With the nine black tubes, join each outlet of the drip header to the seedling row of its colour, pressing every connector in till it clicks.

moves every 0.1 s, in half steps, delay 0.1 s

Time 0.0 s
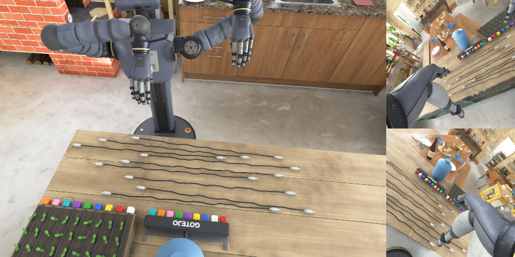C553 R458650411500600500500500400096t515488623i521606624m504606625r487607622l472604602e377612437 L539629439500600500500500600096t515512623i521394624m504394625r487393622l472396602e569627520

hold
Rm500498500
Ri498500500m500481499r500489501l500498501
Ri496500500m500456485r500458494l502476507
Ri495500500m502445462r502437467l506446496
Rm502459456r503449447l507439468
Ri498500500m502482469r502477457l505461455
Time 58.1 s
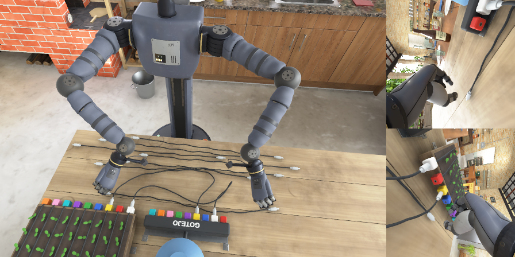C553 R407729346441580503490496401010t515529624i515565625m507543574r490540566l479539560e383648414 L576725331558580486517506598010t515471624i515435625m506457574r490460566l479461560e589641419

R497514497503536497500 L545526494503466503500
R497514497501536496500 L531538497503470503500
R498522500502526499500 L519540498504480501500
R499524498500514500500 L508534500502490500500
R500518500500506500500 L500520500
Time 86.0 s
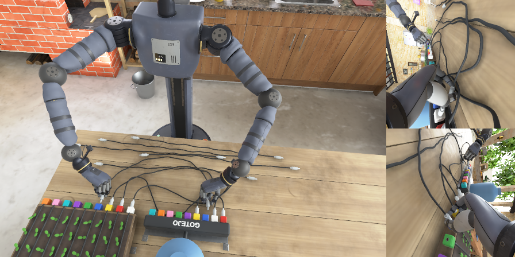C553 R405736342495584446600500491002t515534625i516559625m506544567r490541560l479540554e364644425 L517744338487581443598502480008t515471624i516439624m506457571r490458564l479461559e580669420

Lt501496500i500497501m500500502
Lt501492499i501502500m500500499r500501499l500499498
Lt501491498i501504499m500500497r500500497l501500497
Lt500493498i501505499l501500497
Lm500500497r500500497l501500497
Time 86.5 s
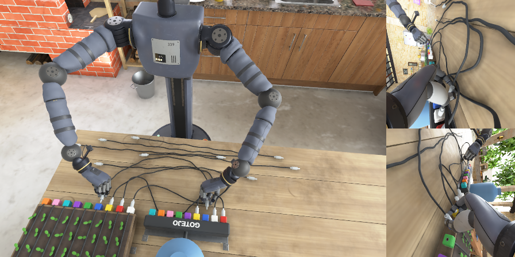C553 R405736341495584446600500491002t515534625i516559625m506544567r490541560l479540554e364644425 L517744338487581443598502480003t516466624i516440624m507457572r490459564l479461558e580669420

Lt500495499m500500497r500500497
Lm500500497l500500498
Li501504499m500500497r500500497l500500498
Lt501494499m500500497l500500498
Lm500500497r499499497l500499498
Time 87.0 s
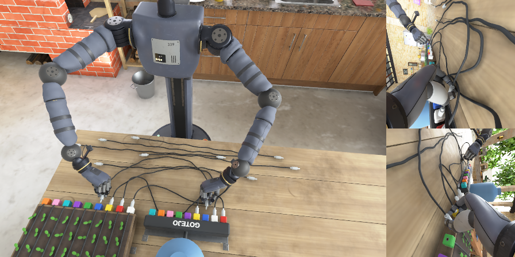C553 R405736342495584446600500491002t515534625i516559625m506544567r490541560l479540554e364644425 L516744338487581444598502480002t515465624i516440624m507456567r491459559l479461554e580669419

L501504504i501505499m500500497
L501502504m500499498l500499499
L501496504r500499499l500499499
L501490506
L501478513t501493498i501506498r500499499l500499499
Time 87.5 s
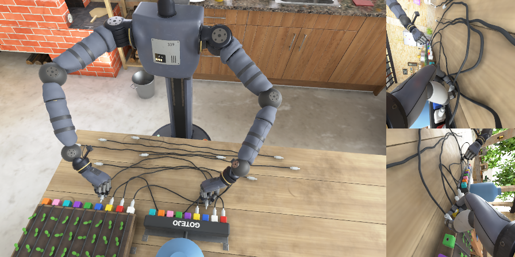C553 R405736341495584446600500491002t515534625i516559625m506544567r490541560l479540554e364644425 L517743338487582444598502480002t515465624i516440624m507456563r490458557l478460552e581669420

L501468521
L504458528500498500500
L503452531498498500500
L498448524498496500500
L494452509498494500500e519462505
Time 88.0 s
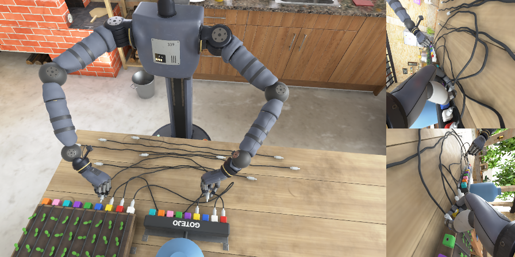C553 R405736341495584446600500491002t515534625i516559625m506544567r490541560l479540554e364644425 L517734344488582443598501481002t515465624i516441624m507455563r490457556l478459551e587662423

L492486482498494500500e495486486
L492522457498496500500e471518475
L492540449498498500500e461534472
L494538454
L497524462
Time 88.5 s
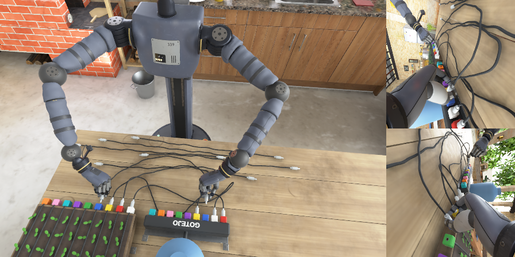C553 R405736341495584446600500491002t515534625i516559625m506544567r490541560l479540554e364644425 L515734337491580441599500485002t516465624i516441624m507455563r490457556l478459551e583663418

L497510469
Rt500506498m500500501r500500501l500500501 L498504481
hold
hold
hold
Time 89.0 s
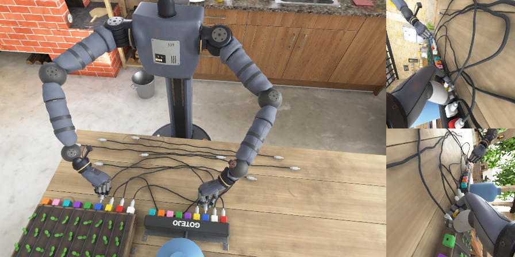C553 R405736341495584446600500491002t515535624i516559625m506544568r490541560l479540555e364644425 L515737331491580441599500485002t516465624i516440624m507455563r490457556l478459551e579666416

R500500498502500499500 L502500499
R499500494504500499500 L503500495
R498500491504500501500 L501502494
R498500491 L499502494
R500500492 L500500492
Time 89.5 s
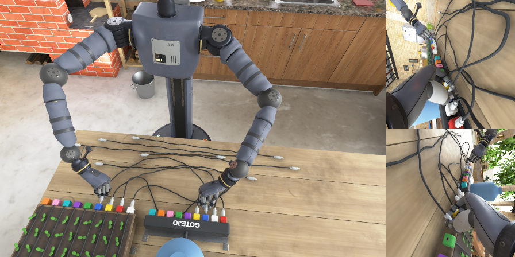C553 R404736340495585448600500491002t515535624i516559625m506544568r490541561l478540555e366644424 L515737330491580441599500485002t516465624i516440624m507455563r490457556l478459551e578666416

R499500494 L500498492
hold
R500500498
hold
hold
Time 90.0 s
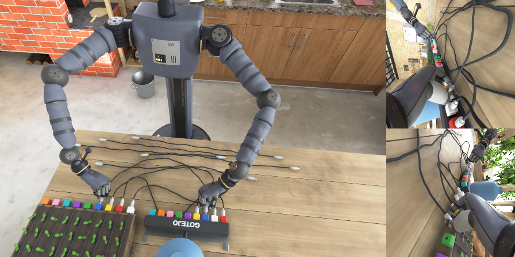C553 R405736339495585448600500491002t515535624i516559625m506544568r490541561l478540555e367644423 L515737329491580441599500485002t516465624i516441624m507455563r490457556l478459551e577667415

L501500504
L500500508
L500500508
L500498502
L499498498
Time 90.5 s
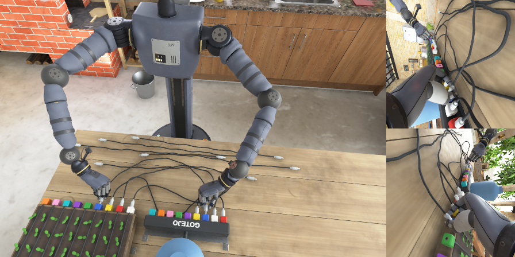C553 R405736339495585448600500491002t515535624i516559625m506544568r490541561l478540555e367644423 L515737330491580441599500485002t516465624i516440624m507455563r490457556l478459551e578666416

L499498496t499494498
L499500496
hold
L500500500
hold
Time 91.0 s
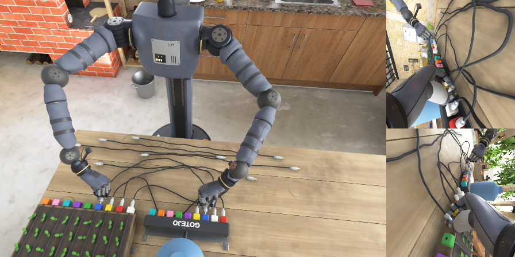C553 R405736339495585448600500491002t515535624i516559625m506544568r490541561l478540555e367644423 L515737330491580441599500485002t515465624i516440624m507455563r490457556l478459551e578666416

hold
L501500504
L502500509
L503502505
L500502498500498500500
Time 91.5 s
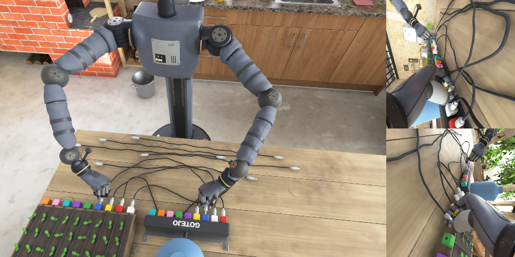C553 R405736339495585448600500491002t515535624i516559625m506544568r490541561l478540555e367644423 L515737331491580441599500485002t515465624i516440624m507455563r490457556l478459551e579666416

L499502496
L499500496t502494498
L499500494
L500498492
hold
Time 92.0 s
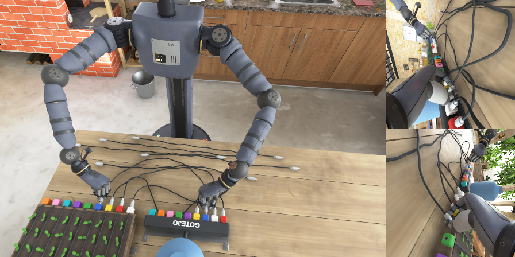C553 R405736339495585448600500491002t515535624i516559625m506544568r490541561l478540555e367644423 L515737329491580441599500486002t516465624i516440624m507455563r490457556l478459551e578667416

hold
L500500498
hold
hold
L501500504
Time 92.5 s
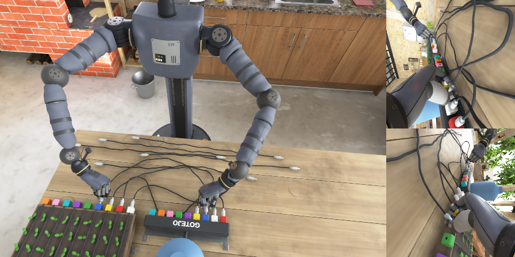C553 R405736339495585448600500491002t515535624i516559625m506544568r490541561l478540555e367644423 L515737329491580441599500486002t516465623i516440624m507455563r490457556l478459551e578667416

L500500508
L500500508
L497498505
L496498499
L499500496
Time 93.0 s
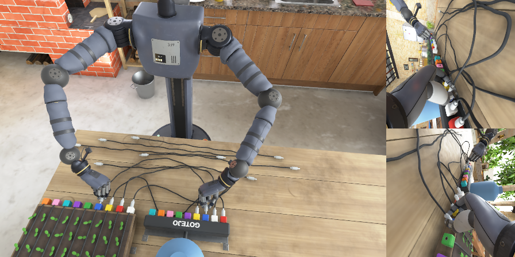C553 R405736339495585448600500491002t515535624i516559625m506544568r490541561l478540555e367644423 L515737331491580441599500486002t516465624i516441624m507455563r490457556l478459551e579666416

hold
L500500498t499494499
Rt499505499
hold
hold
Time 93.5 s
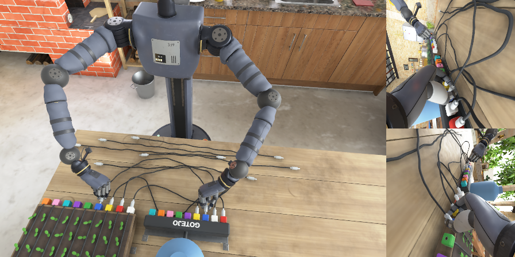C553 R405736339495585448600500491002t515535624i516559625m506544568r490541561l478540555e367644423 L515737330491580441599500486002t515465624i516441624m507455563r490457556l478459551e578667416

L499500504
L501500506
L501502504
L500502498e499496498
Lt501493498e496496493
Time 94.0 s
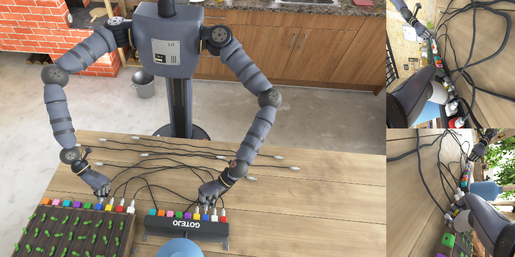C553 R405736339495585448600500491002t514535624i516559625m506544568r490541561l478540555e367644423 L515737330491580441599500486002t515465624i516441624m507455563r490457556l478459551e578666416

L499500496
L499500494
L500500492
hold
hold
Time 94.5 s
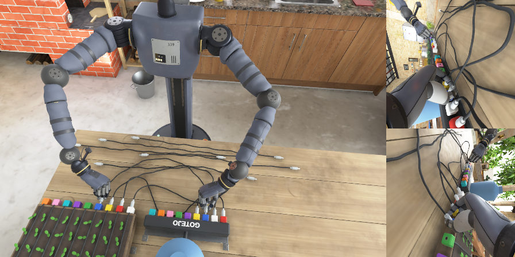C553 R405736339495585448600500491002t514535624i516559625m506544568r490541561l478540555e367644423 L515737329491580441599500486002t515465624i516440624m507455563r490457556l478459551e577666415

hold
hold
Rt500507498i501493498 Lt501491497i501509498l500500501
R499500498t500511497i501489497m500500499r500500499l500501499 L499500498t502483493i502516494m500500501r500500501
Rt500513496i502487496m500501497r500501497l500501498 Lt503476490i504523490
R499500496t500514495i502486495m500500497 L499500496m499500500
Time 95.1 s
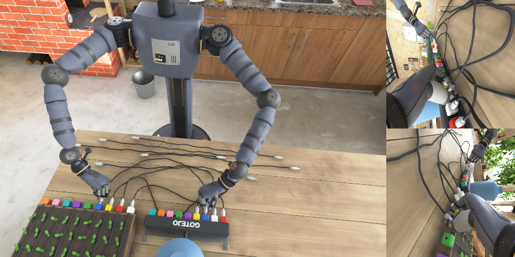C553 R404736339495585448600500491001t515535624i516559626m506544567r490541560l478540554e367644423 L515737329491580441599500486000t516463623i516441625m507455563r490457557l478458551e577666415

R499500494t501517494i503483494m500500497r500501497l500501498 L499500494i504524489m500500499r500499499
R500500492t501519493i503481492m500501498l500501498 L499500494l501500499
R498500489t501522492i504478491m500501498 L498500489
R497500485t502524490i505476489r500501499 L497500487
R496500481t502527489i505474488 L498500483
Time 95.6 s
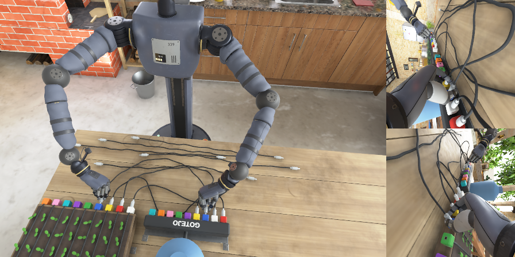C553 R405736338495585448600500491001t515536624i516558625m506545563r490543557l478542551e368645422 L515737328492580441599500486000t518463624i520442625m507455563r490457556l478458551e576667414

R495500478 L498500481
R496502483 L497502485
R495502485
hold
hold
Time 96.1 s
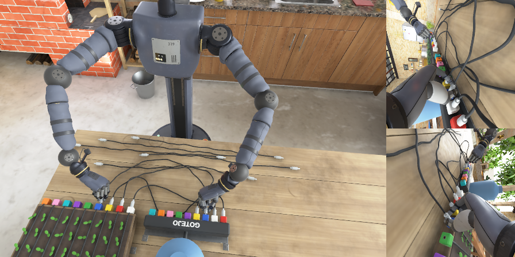C553 R405735337495585448600500491000t517536624i516558625m506545563r490543556l478542551e369645421 L515737327491580441599500486000t518463624i520442625m507455563r490457556l478459551e575667414

R494502488t499514495i502486495 Lt500488496i499513495
R496502491t499500500i500499500 L498500491t499500500i500501500
R496502493t500498500i500501500 L499500496t500501500i501499500
R496504499t500497500i500502500 L500500500t500502500i501498500
R499506512t500497500i500503500 L502502511t499502500i500498500
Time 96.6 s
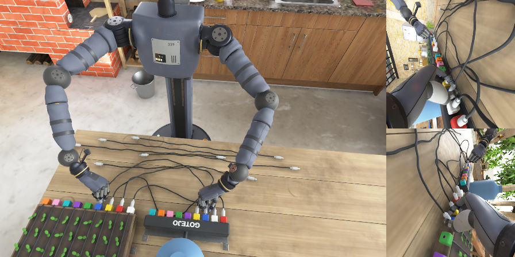C553 R404735336495585448600500491004t517534625i516560626m506545563r490543556l478542551e369645422 L515737327491580441599500486003t519465624i521440625m507455563r490457556l478459551e575667414

R500506525t499495500i499504500m500500502r500499502l500499501 L503500523
R502504527t499497500i499504499m500500504r500498506l501498505 L501498529t499503500m500500501r500501501l500500501
R502502525t499498500i499502500m500499504r500499504l500499503 L500498527t498503500i497499500m500501506r500502503l500501503
R503502515m500499507r500497504l501498503 L501500515t498503500i497498500m500502507r500503505l501503504
Rm500500504r500498504l501498503 L501500504t498502500i497498500m500501507r500502506l501502505
